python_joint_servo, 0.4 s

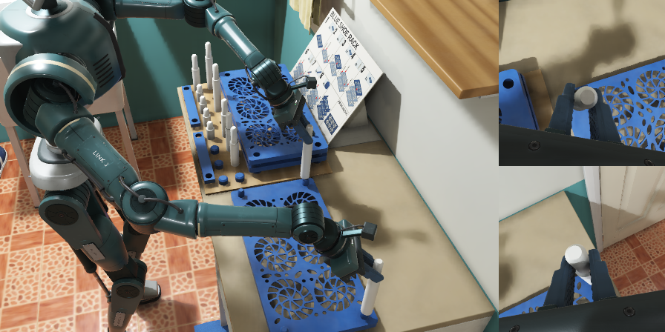R joints 61 48 -52 48 -115 43 1, 690 -520 208, 71 -9 -70, -12 -99 0, 18. L joints 87 0 -102 62 -115 54 52, 626 -86 211, 53 -21 -82, -36 -93 0, 17. Torso joints 487. Base. Camera 390 -1112 1086, 5 73 -69, 100 -8 -1
right.servo_j([1.072, 0.846, -0.911, 0.838, -1.999, 0.754, 0.014])
right.gripper.move(0.018)
left.servo_j([1.517, -0.007, -1.774, 1.076, -2.005, 0.940, 0.916])
left.gripper.move(0.017)
torso.move(0.487)
base.move(0.000, 0.000, 0.000)

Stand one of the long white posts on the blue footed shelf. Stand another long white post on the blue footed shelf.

right.servo_j([1.039, 0.813, -0.910, 0.777, -1.983, 0.697, -0.025])
right.gripper.move(0.000)
left.servo_j([1.475, -0.042, -1.787, 1.009, -2.024, 0.903, 0.906])
left.gripper.move(0.000)
